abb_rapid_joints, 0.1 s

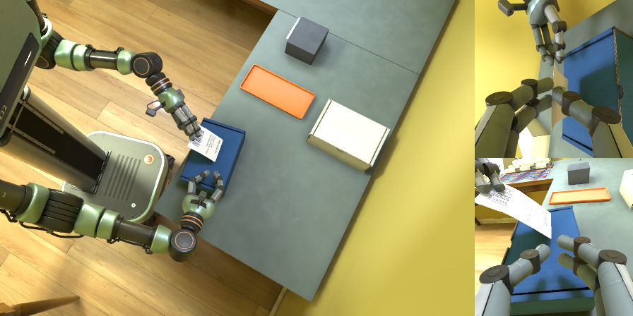R joints 27 1 54 68 -85 -1, 560 -28 132, 4 92 -39, 99 -9 -11, 8, tips 0 -13 146, 12 12 147, -12 12 147. L joints -18 -8 116 45 -53 -44, 481 70 183, 70 -60 -40, -47 4 -88, 0, tips 0 6 145, 12 -8 146, -12 -6 147. Torso joints 827. Base. Camera 706 -248 1198, -7 27 -96, 97 25 -1
T_ROB_R: MoveAbsJ [27.0,0.7,53.8,68.3,-84.7,-1.2], vmax, fine, tool0;
T_ROB_R: g_MoveTo 7.7;
T_ROB_R: Set_thumb [0.0,-12.9,145.7];
T_ROB_R: Set_index [11.5,12.0,146.6];
T_ROB_R: Set_middle [-11.5,11.9,146.8];
T_ROB_L: MoveAbsJ [-18.3,-8.1,116.0,45.2,-53.0,-44.1], vmax, fine, tool0;
T_ROB_L: g_MoveTo 0.0;
T_ROB_L: Set_thumb [0.0,6.1,145.4];
T_ROB_L: Set_index [11.5,-8.0,146.3];
T_ROB_L: Set_middle [-11.5,-6.1,146.6];
Set_torso [827.1];
Set_base [0.0,0.0,0.0];

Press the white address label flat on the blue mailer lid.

T_ROB_R: MoveAbsJ [26.9,0.8,53.9,68.4,-84.7,-1.1], vmax, fine, tool0;
T_ROB_R: g_MoveTo 8.0;
T_ROB_R: Set_thumb [0.0,-12.8,145.8];
T_ROB_R: Set_index [11.5,11.5,146.3];
T_ROB_R: Set_middle [-11.5,12.8,146.5];
T_ROB_L: MoveAbsJ [-18.3,-8.2,116.1,45.2,-53.0,-44.2], vmax, fine, tool0;
T_ROB_L: Set_thumb [0.0,-1.4,141.2];
T_ROB_L: Set_index [11.5,-1.1,143.4];
T_ROB_L: Set_middle [-11.5,0.6,143.5];
